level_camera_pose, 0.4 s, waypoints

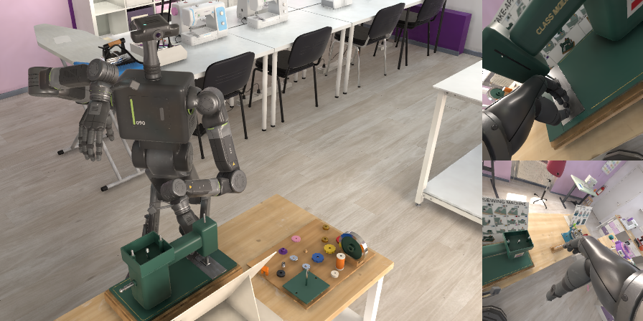R -416 746 1298, 0 100 0, -16 0 -99, 96, tips 15 -12 123, 21 106 124, 4 106 125, -13 107 122, -28 104 102. L -188 1203 1361, 4 100 3, -61 0 79, 14, tips 15 -33 124, 25 -62 125, 7 -62 126, -10 -43 57, -22 -42 51. Base. Camera 1280, 0 52 85, 100 1 0
R396686574500600500484500401096t500500500i500500500m500500500r500500500l500500500 L453801590504600503439500579014t500500500i500500500m500500500r500500500l500500500 B500500500

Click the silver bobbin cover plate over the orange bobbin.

R396686575500600500484500401096 L453801590504600503439500579025t500508500i498494500m500496499r500503508l501503508
